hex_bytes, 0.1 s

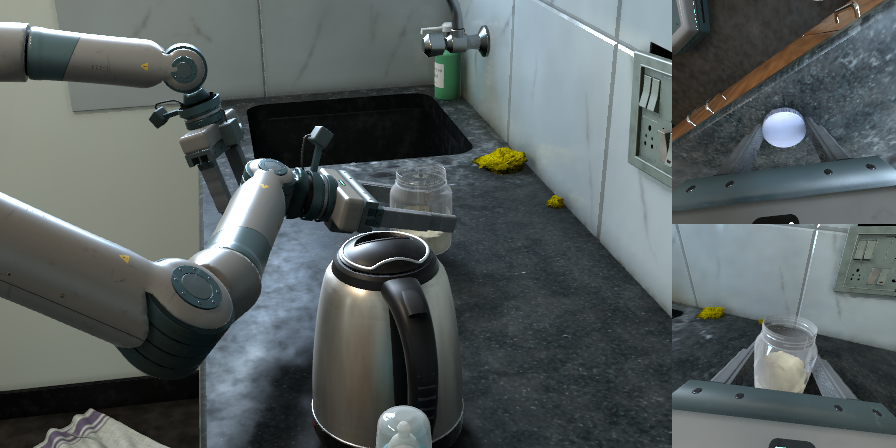R 123 541 1223, 91 28 30, 31 0 -95, 87. L -169 599 1355, 31 95 -9, 27 1 96, 77. Camera 616, -2 41 91, 100 4 0

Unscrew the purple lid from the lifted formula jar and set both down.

800800800800800800652800800800800800800306
